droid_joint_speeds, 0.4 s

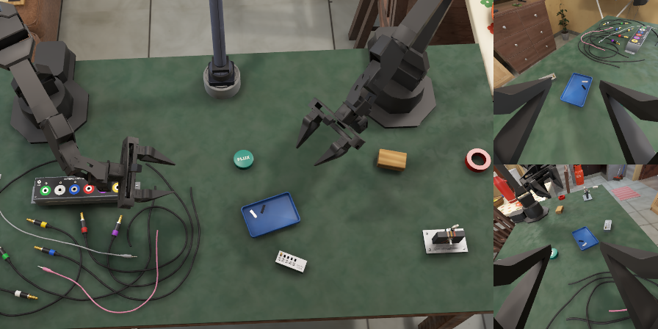R joints 29 5 106 71 57 91, 378 -113 220, -2 89 -45, 99 -6 -15, 60. L joints 42 -25 140 57 8 112, 320 200 195, 56 -67 -50, -80 -59 -10, 59. Camera 932 60 1441, -43 0 -90, 4 100 -2

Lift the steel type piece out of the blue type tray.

[-0.10, 0.34, -0.21, 0.50, 0.10, -0.81, 0.12, 0.64, 0.76, -0.40, 1.37, -1.21, -0.28, 0.14]
